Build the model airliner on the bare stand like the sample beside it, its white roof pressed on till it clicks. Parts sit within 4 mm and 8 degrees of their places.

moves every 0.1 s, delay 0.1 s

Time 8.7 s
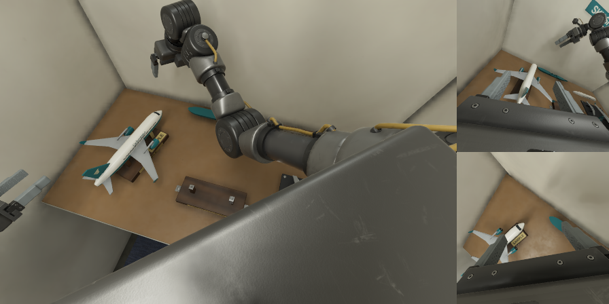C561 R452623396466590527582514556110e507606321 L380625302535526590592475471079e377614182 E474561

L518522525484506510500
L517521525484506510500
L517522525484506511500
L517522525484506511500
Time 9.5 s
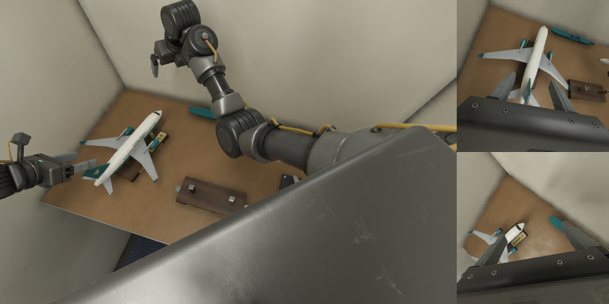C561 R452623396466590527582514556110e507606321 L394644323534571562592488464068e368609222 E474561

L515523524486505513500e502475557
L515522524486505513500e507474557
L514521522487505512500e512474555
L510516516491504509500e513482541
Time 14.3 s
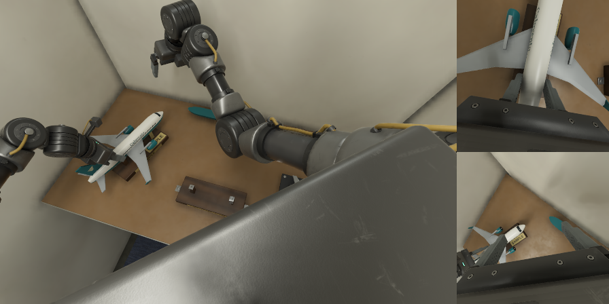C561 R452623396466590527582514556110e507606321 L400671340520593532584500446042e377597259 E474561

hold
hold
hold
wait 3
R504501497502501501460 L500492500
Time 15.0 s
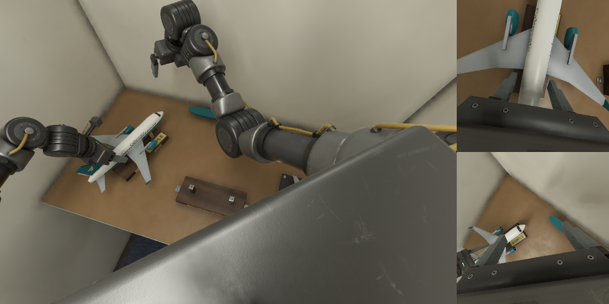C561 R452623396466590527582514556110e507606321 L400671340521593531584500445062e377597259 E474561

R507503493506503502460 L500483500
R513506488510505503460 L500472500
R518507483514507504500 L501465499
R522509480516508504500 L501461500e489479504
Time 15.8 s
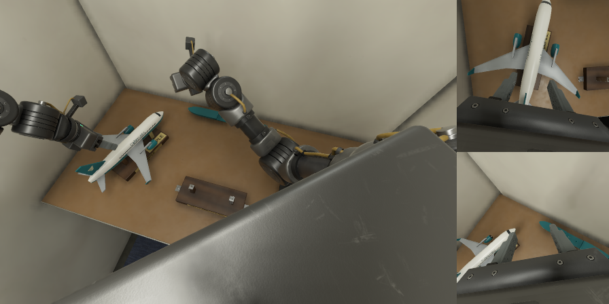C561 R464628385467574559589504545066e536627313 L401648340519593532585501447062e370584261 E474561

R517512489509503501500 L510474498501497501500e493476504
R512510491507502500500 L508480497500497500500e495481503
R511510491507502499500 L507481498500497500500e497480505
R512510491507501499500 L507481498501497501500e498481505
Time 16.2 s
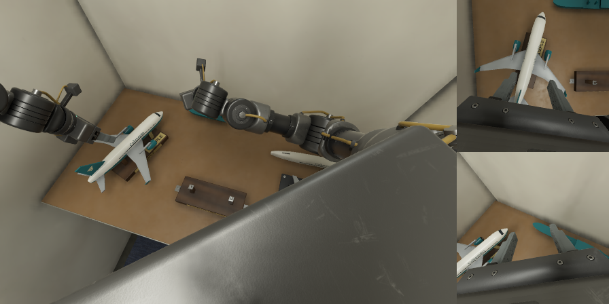C561 R472633378470562573592499539066e561618327 L405635339516592535588503452062e366573262 E474561

R517515493507500498500 L510478498501497501500e498479505
R521521494506499496500 L512473498501496501500e498473506
R522525494505498495500 L513470497501496501500e499465508
R522529497504495493500 L514466497501495502500e501460509
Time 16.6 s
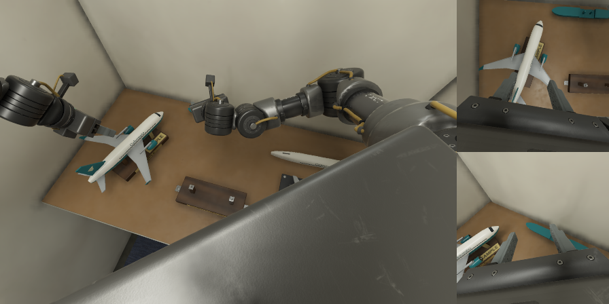C561 R479640376472555579592492539066e568596344 L410625338512592537590505457062e365564264 E474561

R521534503501491490500 L517459496502494502500e505451512
R520538508498487488500e533517485 L520452496502493503500e510439513
R517536512495485488500e534519482 L522450494501492503500e516433512
R513530515493485489500e524510488 L523448495502492503500e522429510
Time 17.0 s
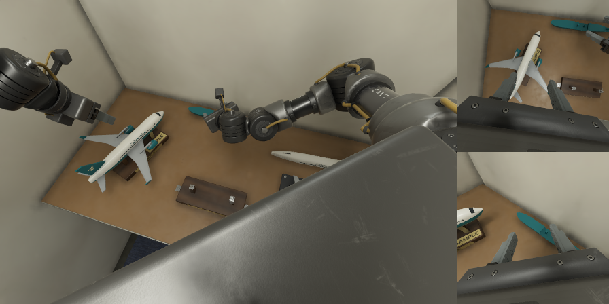C561 R487652377470557576585480549066e574592346 L416611337507591540593509464062e368543268 E474561

R509528515491485490500e513503495 L522450494502492503500e527429505
R505525516490485490500 L519450494501492502500e532428501
R503523516490485491500 L519450494501492502500e535436499
R502520515491486492500 L520451495501492503500e536442495
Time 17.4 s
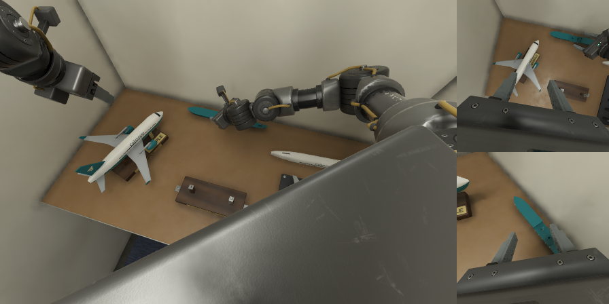C561 R490665385463571560567475570066e580594343 L425587334497590543596514477062e377514271 E474561

R502518514491487493500 L522450494501492503500e539444491
R502515514492488494500 L522448495501492503500e541445486
R502513512492489494500 L521449494501492503500e542450483
R501512511493490495500 L520450494501492503500e544454481
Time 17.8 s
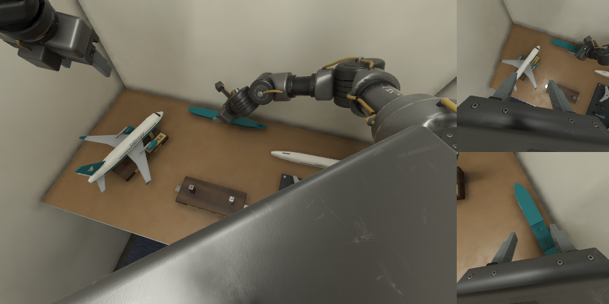C561 R491672391461581544550479584066e576590346 L434566332488589544598519488062e393490267 E474561

R500510511493490495500 L519450494501492503500e542461481
R500511510493490495500 L520450494501492503500e545463477
R500511511494491495500 L520452494501493503500e545468477
R501510509494492496500 L518457495501494503500
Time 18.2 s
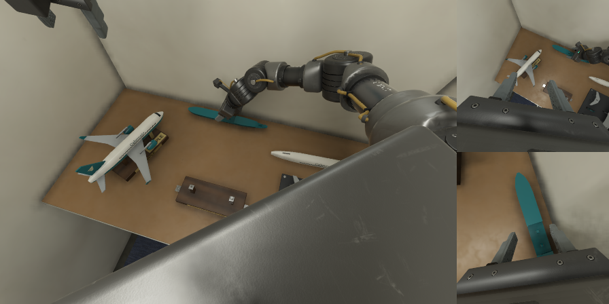C561 R491676395462587531538484591066e568588349 L441548330480588544597522499062e411473259 E474561

R501507508495493497500 L513469496500495502500
R500505506497495497500 L507481498500497501500
R499503503 L502492500500499501500
hold
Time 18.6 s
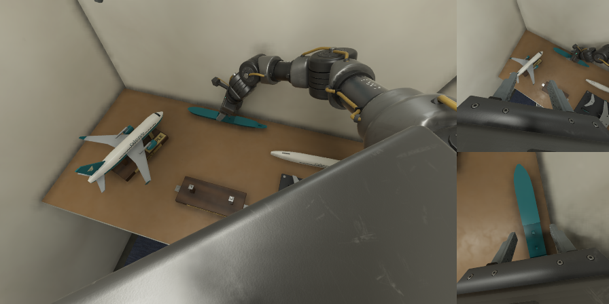C561 R491680399464591521528489595066e559587350 L447534328474587542596526506062e423466253 E474561

R499500500500500500500
hold
hold
hold
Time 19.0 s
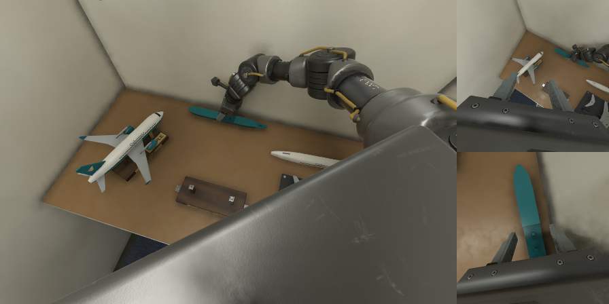C561 R491680399464591521528489596066e559587350 L447533328474587543596526506062e424466253 E474561

L499501500
R500500500
hold
hold
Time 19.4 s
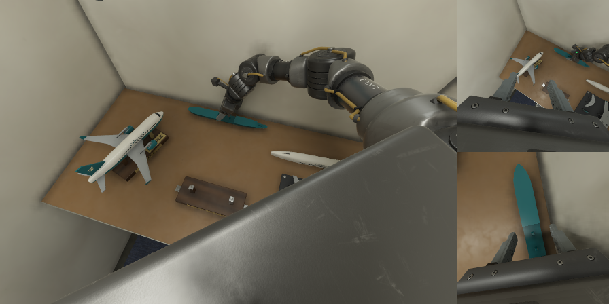C561 R491680399464591521528489595066e559587350 L447534328474587543596526506062e424466253 E474561

L500500499
hold
hold
R500504500
R501509500
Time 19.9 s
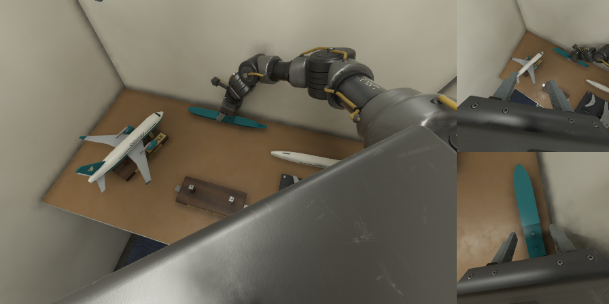C561 R491680399464591521528489595066e559587350 L447534328474587543596526506062e423466253 E474561

R501516499
R502520500
R501519499
R500513500
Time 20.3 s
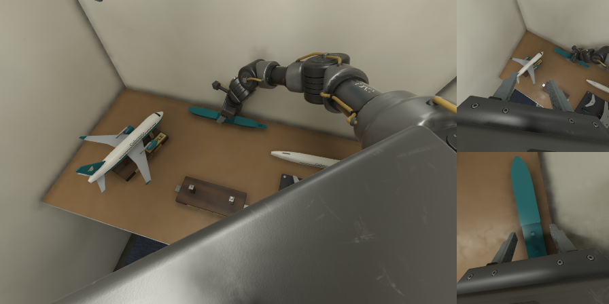C561 R492686399464591521528489596066e556590349 L447534328474587543596526506062e423466253 E474561

R500506500
hold
R500500500
R500500500500500501468
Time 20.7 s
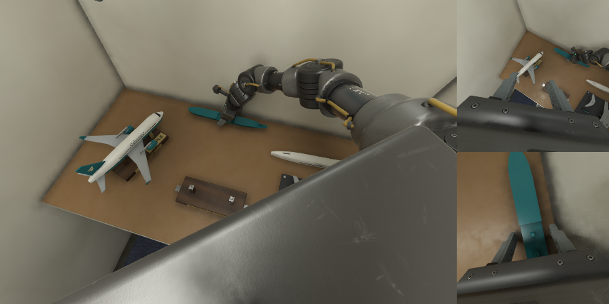C561 R492690399464591521528489595066e555592348 L447534328474587543596526506062e424466253 E474561

hold
hold
hold
hold
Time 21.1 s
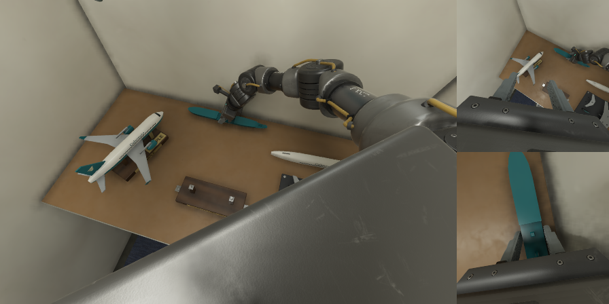C561 R492690399463591521528489596041e555593347 L447534328474587543596526506062e423466253 E474561

hold
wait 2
R500492499500500499490
R499483497500499499500
R497475485500494500500
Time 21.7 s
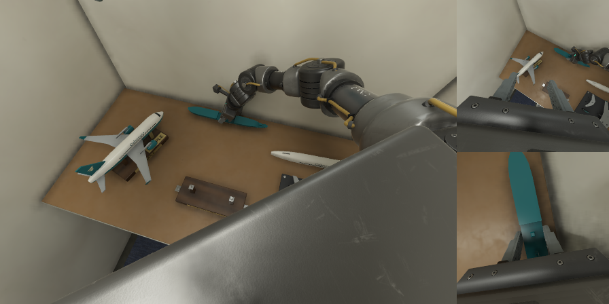C561 R492688398464591521528489596040e555592348 L447534328474587543596526506062e424466253 E474561

R497473469499489500500
R495473458499484500500
R494476454500481501500
R494481454500479501500
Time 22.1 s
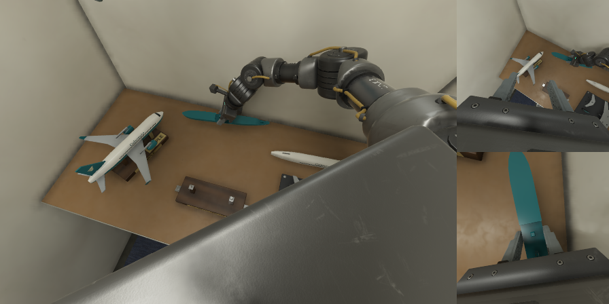C561 R490677386461591514511489599040e565587350 L447534328474587543596526506062e423466253 E474561

R494484457499479500500e511489503
R494486460499480500500e506488504
R495488462499480500500
R496489464500480500500
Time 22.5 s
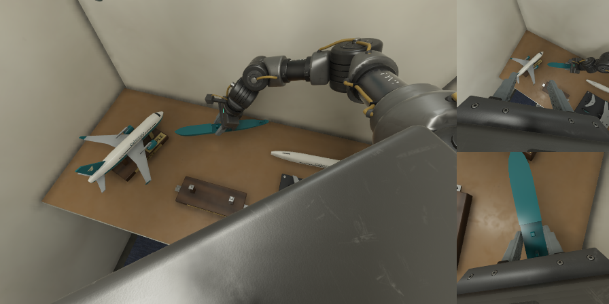C561 R488671368458591502482489598040e571582351 L447534328474587543596526506062e424466253 E474561

R496490467500480500500
R497492469500480500500
R497493470499480500500
R497494472499480500500
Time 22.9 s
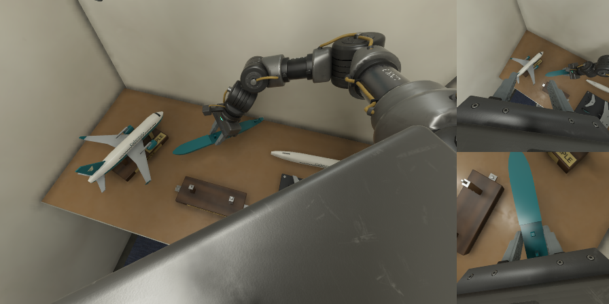C561 R486667356459591492458489590040e571580352 L447534328474587543596526506062e423466253 E474561

R497495474500480500500
R498495475500480500500
R498495476500480500500
R498496477500480500500
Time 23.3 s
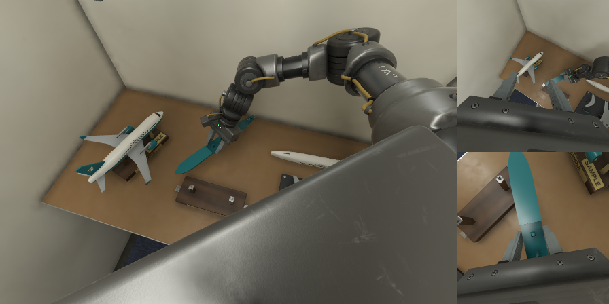C561 R486665345463591480434489574040e568578353 L447534328474587543596526506062e424466253 E474561

R499497478500480500500e484493504
R499497480500481500500
R499497480500480500500
R499498481500480500500
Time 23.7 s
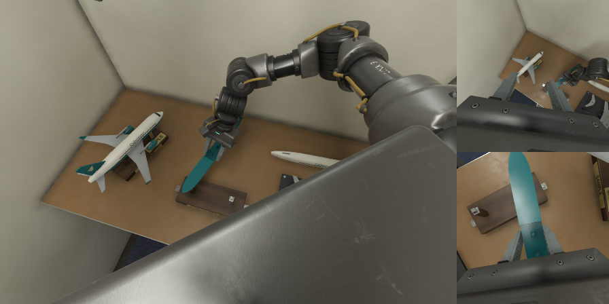C561 R485664335471591469414489550040e562576355 L447534328474587543596526506062e424466253 E474561

R500498482500480500500
R500498483500481499500
R500498483500480499500
R500499484500480500500
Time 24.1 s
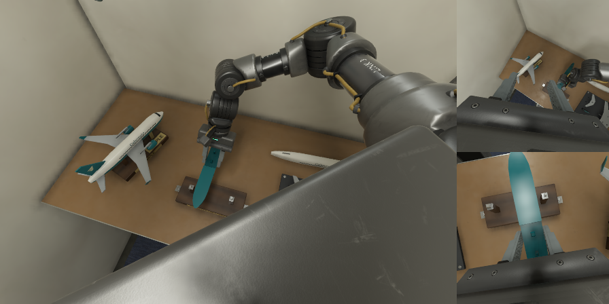C561 R485663328482591462403490523040e554574355 L447534328474587543596526506062e423466253 E474561

R500499485500480500500
R500499486500481500500
R500499486499480500500
R501500487500480500500
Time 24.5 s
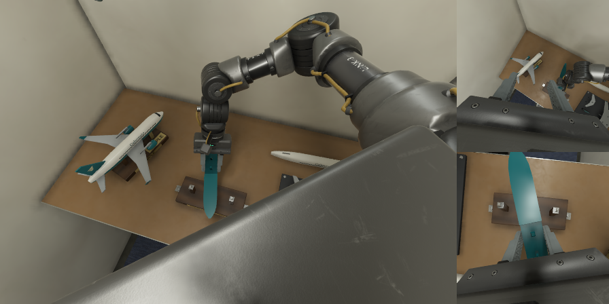C561 R485663322493591459401490495040e546572355 L447534328474587543596526506062e424466253 E474561

R501500487500480500500e476492498
R501499488500481500500
R500499489500481500500
R501500490500480500500
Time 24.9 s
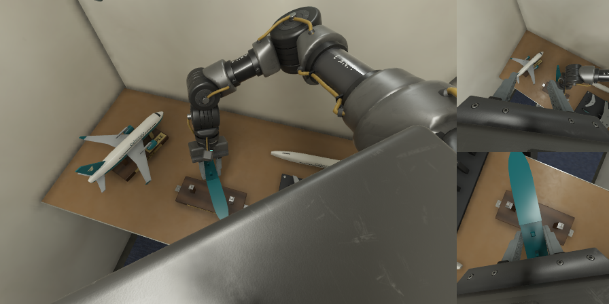C561 R486663316505591458406490467040e536570354 L447534328474587543596526506062e424466253 E474561

R501500490500480500500
R501500490500480500500
R500500491500480500500
R501500492500481499500
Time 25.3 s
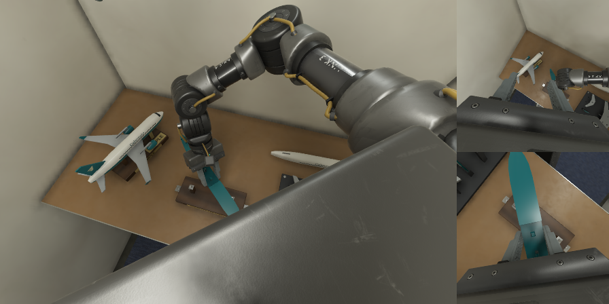C561 R486663313515591461418489444040e526568352 L447534328474587543596526506062e424466253 E474561

R501500492500481500500
R501500493500480500500
R500500493500480500500
R500500494500480500500
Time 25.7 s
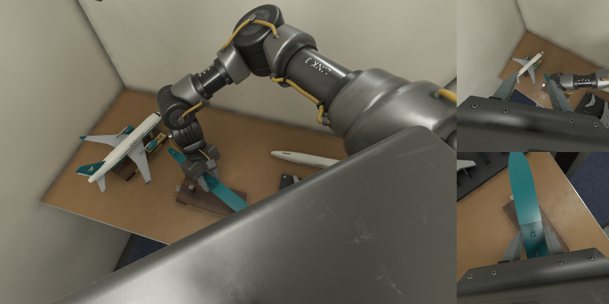C561 R486663309527591467440490421040e517566348 L447534328474587543596526506062e424466253 E474561

R500500494500480500500
R501500494500481500500
R501501494500483500500
R500507496500488500500
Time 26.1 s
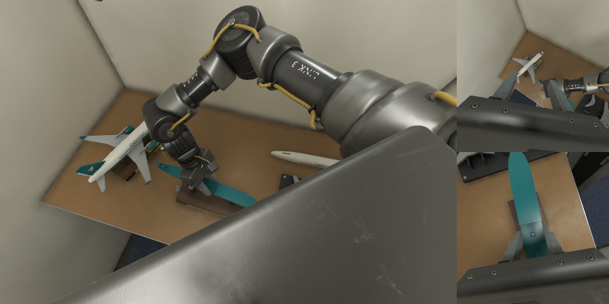C561 R486664307535591476464489407040e508565344 L447534328474587543596526506062e424466253 E474561

R500512498500494500500
R500510500
hold
R500500500
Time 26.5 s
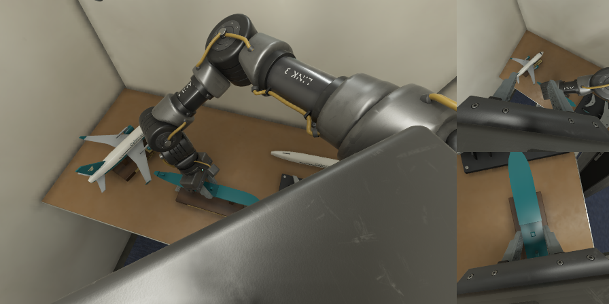C561 R486667306537590479472489405040e504567341 L447534328474587543596526506062e424466253 E474561

hold
hold
R501500499
R501501499
R501501500
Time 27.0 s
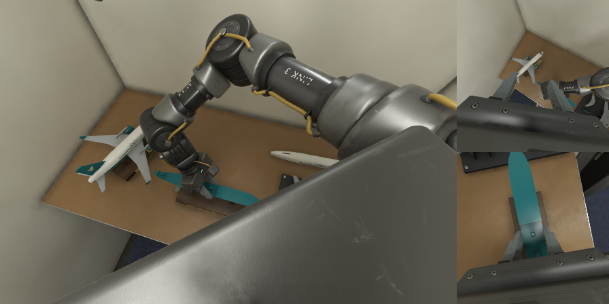C561 R487667306537591479472489405040e504567341 L447534328474587543596526506062e424466253 E474561

hold
R500502500
R500503500
R500505499
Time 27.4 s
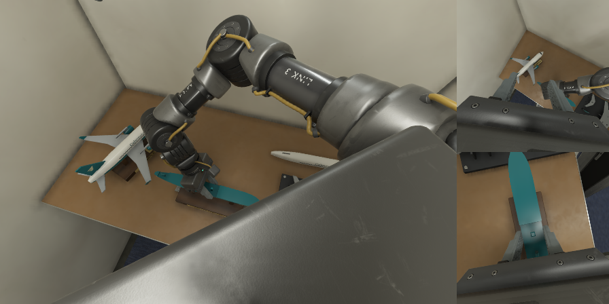C561 R487668306537591479472489405040e504567341 L447534328474587543596526506062e424466253 E474561

R500506499
R500507500
R500507500
R500506499
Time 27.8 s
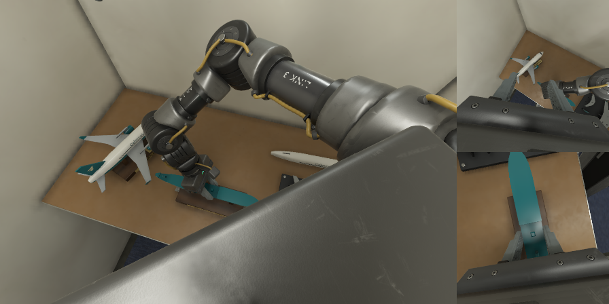C561 R487671306537590479472489405040e504569340 L447534328474587543596526506062e424466253 E474561

R500504499
R500502499
hold
hold
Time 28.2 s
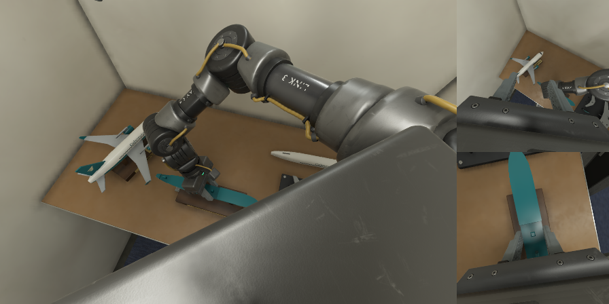C561 R487673306537590479472490405040e504571340 L447534328474587543596526506062e424466253 E474561

R500500499500500500516
hold
hold
hold
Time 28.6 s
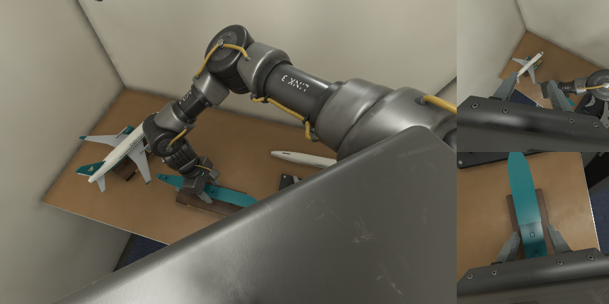C561 R487673306537590479472490404056e503571340 L447534328474587543596526506062e424466253 E474561

hold
hold
R500492501
R501483501
R502471502502499500500e501474507
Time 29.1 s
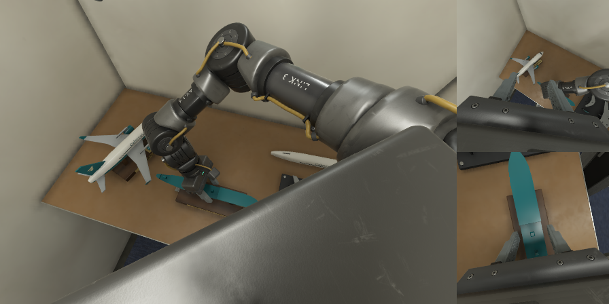C561 R487672306537590479472489405056e504570340 L447534328474587543596526506062e424466253 E474561

R504463505503498500500
R509457515507494498500e498456505
R515455525511491497500e492447502
R518453530514489497500e494444498
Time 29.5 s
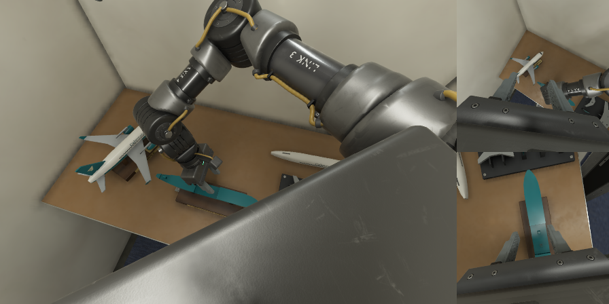C561 R489655311539591488478497403056e504557343 L447534328474587543596526506062e424466253 E474561

R519453531515488497500e493440493
R519453532515488497500e495443490
R518453531515488498500e499447489
R518452531515488499500e500445484
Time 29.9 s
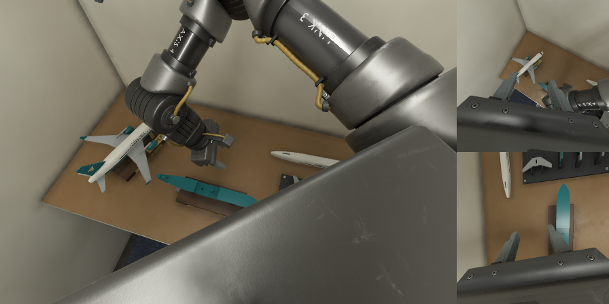C561 R497636324542590515494518402056e502533341 L447534328474587543596526506062e424466253 E474561

R518453531515489500500e503446482
R517454530515489500500
R515456529514490500500
R511466522510492501500
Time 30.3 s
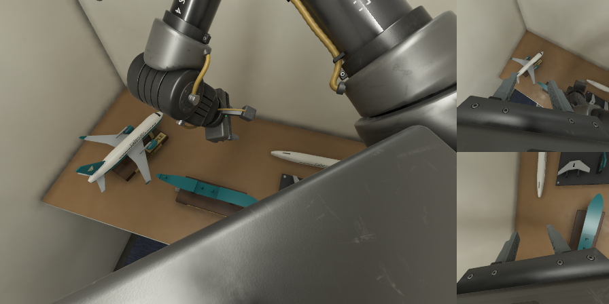C561 R503618335537585537508537407056e504511335 L447534328474587543596526506062e424466253 E474561

R508479514507495501500e505478490
R504490507504497500500e499486491
Re497495495
R499500500
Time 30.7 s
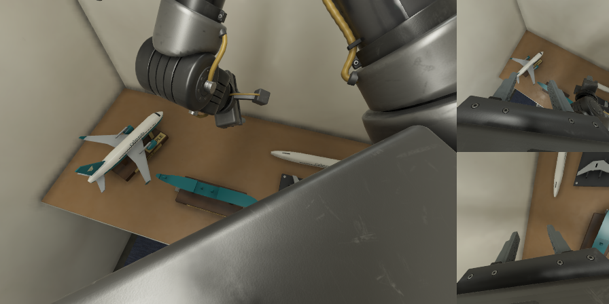C561 R507608342533580550516547413056e506502331 L447533328474587543596526506062e423466253 E474561

hold
hold
hold
hold
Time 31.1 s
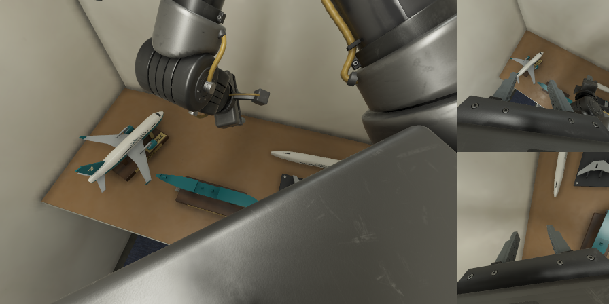C561 R507608342533580550516547413056e506502331 L447534328474587543596526506062e424466253 E474561

R501500500
hold
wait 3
B500500502
B500500509
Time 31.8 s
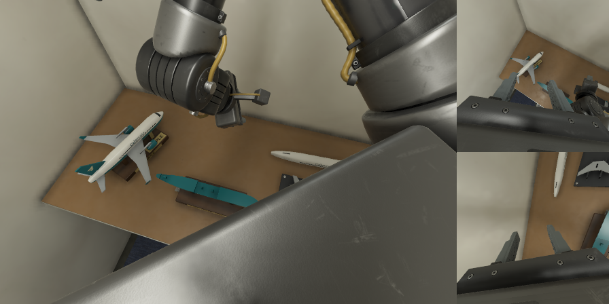C561 R507608342533580550516547413056e506502331 L447534328474587543596526506062e424466253 E474561

B499500520
R498499499 B498500531
B497500542
L497499498 B496500552
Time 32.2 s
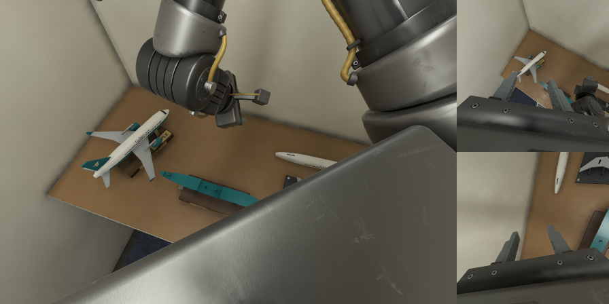C561 R507608342533580549516547413056e506502331 L447534328474587542596526506062e423466253 E474561

B495500559
R499500499 L499500498500499500500 B495500565
L500500499 B494500572
R500500500 B493500577
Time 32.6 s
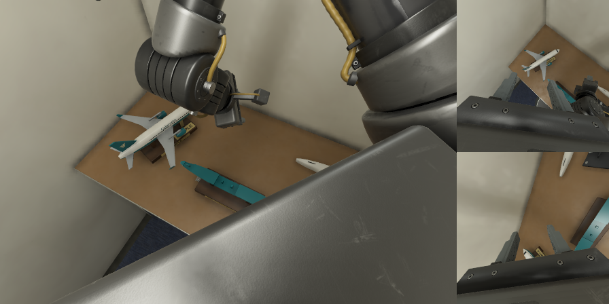C561 R507608342533580550516547413056e506502331 L447534328474587542596526506062e424466253 E474561

B493500582
B493500584
B493500585
B492500585
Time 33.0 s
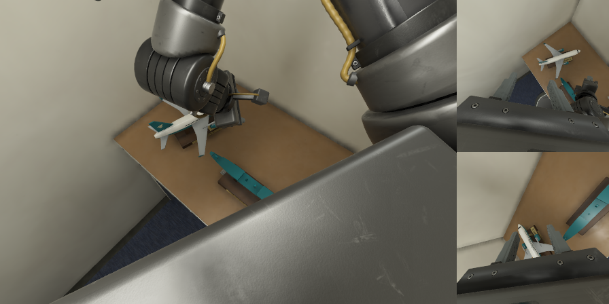C561 R507608342533580550516547413056e506502331 L447534328473587542596526507062e424466253 E474561

B492500583
B493500577
B494500573
B494500567
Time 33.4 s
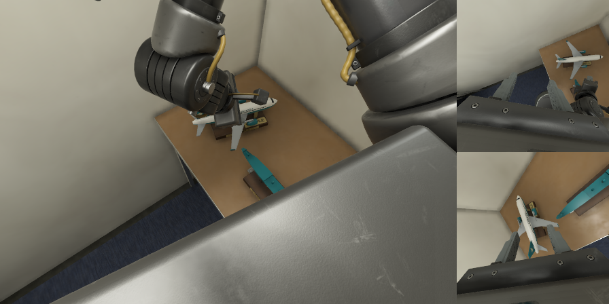C561 R507608342533580550516547413056e507502331 L447534328474587542596526507062e424466253 E474561

B494500559
B495500549
B496500540
R502500500 L502500500 B497501530
